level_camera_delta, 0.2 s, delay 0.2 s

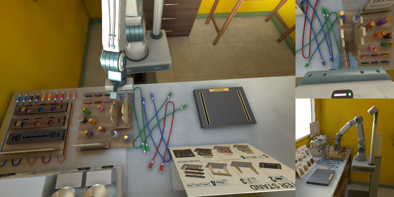R -110 579 246, 1 98 -22, -100 0 -6, 24. Base. Camera 740, 1 92 40, 100 -1 0

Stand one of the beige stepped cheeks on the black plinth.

R500544494500499500500
